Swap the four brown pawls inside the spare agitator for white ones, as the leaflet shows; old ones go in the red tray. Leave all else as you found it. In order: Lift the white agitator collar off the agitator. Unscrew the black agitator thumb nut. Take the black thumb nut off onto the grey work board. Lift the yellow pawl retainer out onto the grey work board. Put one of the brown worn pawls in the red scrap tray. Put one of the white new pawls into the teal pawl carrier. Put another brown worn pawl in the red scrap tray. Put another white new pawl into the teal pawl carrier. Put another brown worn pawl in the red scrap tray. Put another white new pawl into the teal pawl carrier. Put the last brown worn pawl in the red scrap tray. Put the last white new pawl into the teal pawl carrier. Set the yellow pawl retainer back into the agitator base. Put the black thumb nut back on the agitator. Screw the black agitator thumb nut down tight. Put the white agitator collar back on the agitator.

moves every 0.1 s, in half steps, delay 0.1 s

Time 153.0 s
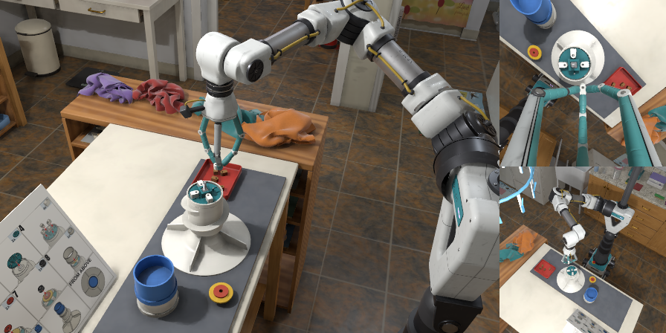C539 R485686473501600500508500600008t500488698i510506699m493504698e562610522

R498538484
R502526495
hold
Ri487484493m507496498
hold
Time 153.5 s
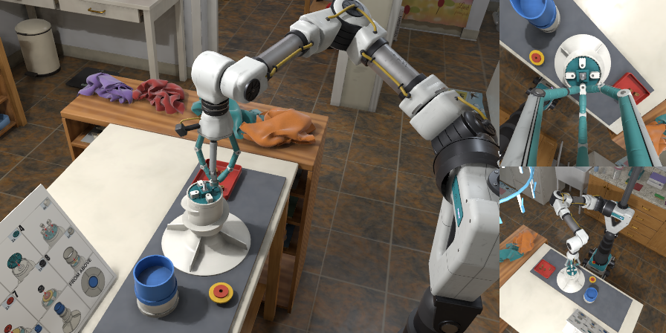C539 R483693469500600500508500600008t500488698i510506699m493504698e558613521

hold
R503498499
R504498500500502500500t501513495m505495497
R504500500
R504504500
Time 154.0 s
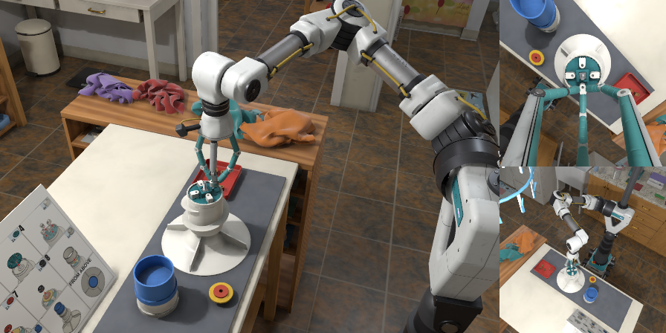C539 R483693469500600500508500600009t500488698i511505699m493504698e559613521

R503510497t501513495i486485492m504496498
R503512497
R502512496
R502512496
R502512496
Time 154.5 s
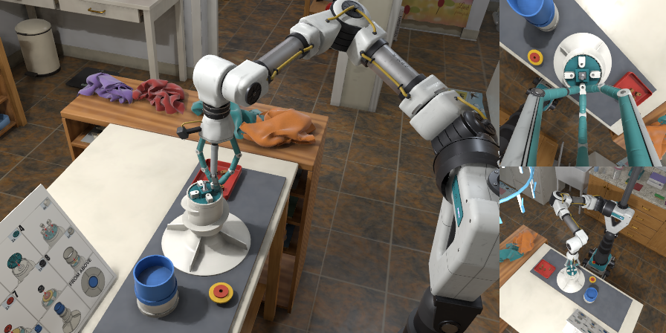C539 R484695469500600500509500600009t500488698i511505699m493504698e559614522

R501512498
R501508498
hold
hold
Rt501514496m503496499
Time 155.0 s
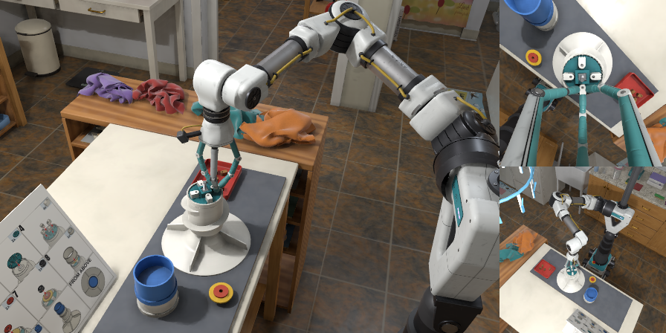C539 R484698469500600500509500600009t500488698i511505699m493504698e558615522

hold
hold
Rt501510497i489489495m503497499
Rt500504499i496496499m501499500
Rt500499500i501500500m499500500
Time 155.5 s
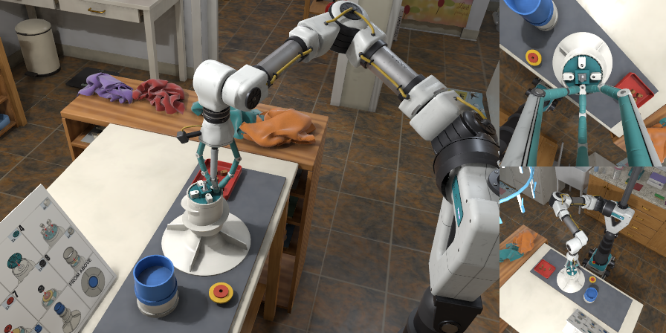C539 R484698469500600500509500600009t500488699i511505699m492504698e558615522

Rt500499500i501500500m499501500
Rt500498499i502500499m498501499
Rt500498500i502500500m498501500
Rt500494500i505503500m493504500
Rt500489500i509506500m488507501
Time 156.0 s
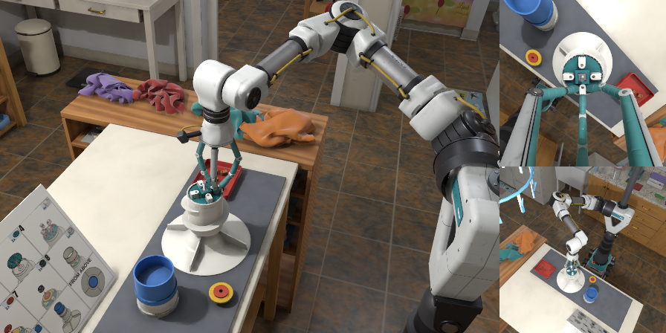C539 R484698469500600500509500600015t500485699i513507699m490505698e558615522

Rt500485500i513508500m485509501
Rt500483501i515509500m484510501
Rt500486501i513508501m486508501
Ri508505500
hold
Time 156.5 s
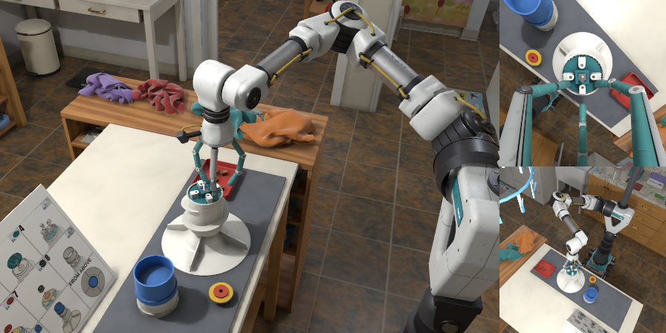C539 R484698469500600500509500600062t500462700i532518699m468518700e558615522

hold
R502496496
R502484496
R502470496e505488498
R502456496e508482497
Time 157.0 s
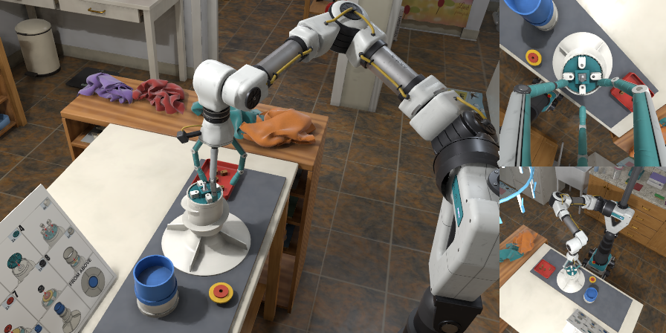C539 R484698469500600500509500600069t500459700i536520699m465520700e558615522

R502446495e509478495
R503444473500492500500e498476484
R502446448500482500500
R500460412500470500500
R499478385500462500500
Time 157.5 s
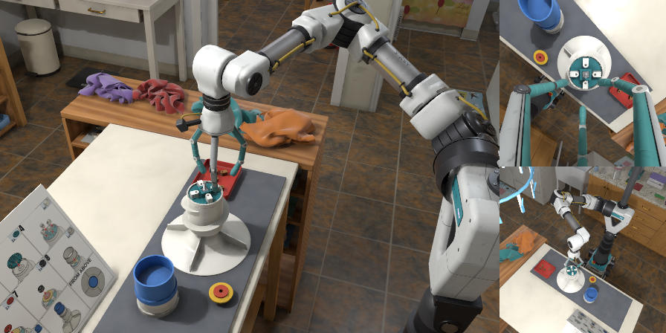C539 R484688466500600500505500600069t500459700i536520699m465520700e558610519

R502502369500458500500
R505520368500456500500e446504436
R509548379500456500500e449516444
R513572394500456500500e452528452
R515596413500456500500e453546463
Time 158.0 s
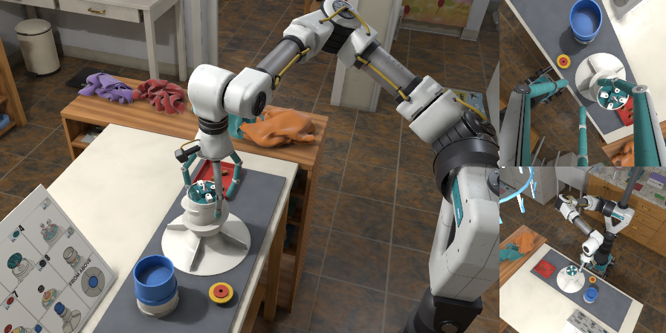C539 R484688441500600500476500597069t500459700i536520699m465520700e548609506

R518610427499456502500e456556471
R519616434499456502500e460562477
R519618438497456501500e461560474
R517618448498462499500e462564472
R512614459500468500500
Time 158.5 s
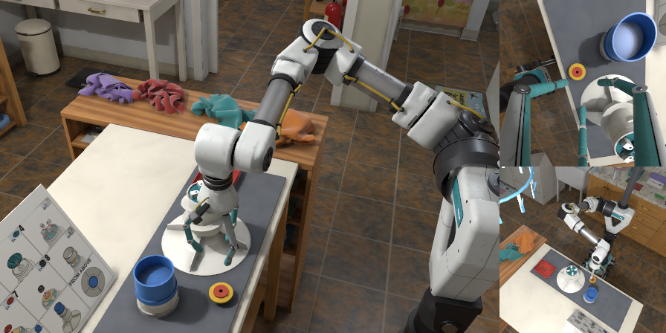C539 R487711426500600500447500585069t500459700i536520699m465520700e539619499

R510596474499480502500
R507572485
R505542494
R503520497
R501506498500500500500
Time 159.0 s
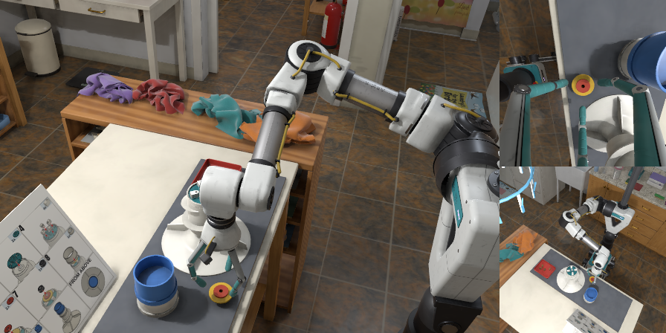C539 R488730421500600500435500576069t500459700i536520699m465520700e534629496

hold
hold
hold
R501512498
R501528498
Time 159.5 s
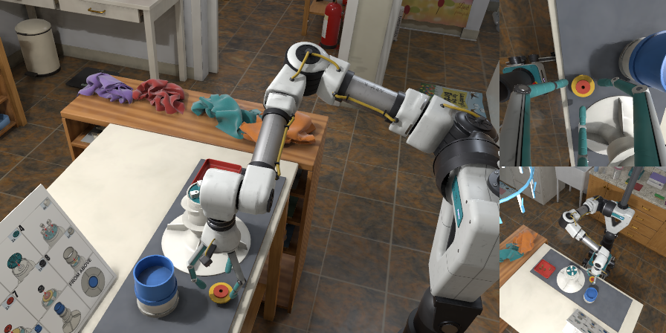C539 R488731421500600500435500576069t500459700i536520699m465520700e534630496

R501540498
R501538498
R502532496
R502522496
R501512498e497506497
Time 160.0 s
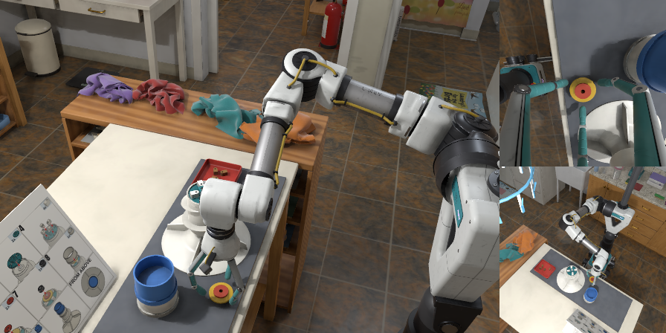C539 R488738421500600500435500576069t500459700i536520699m465520700e533634495

Re499500497
R501500498
hold
hold
hold
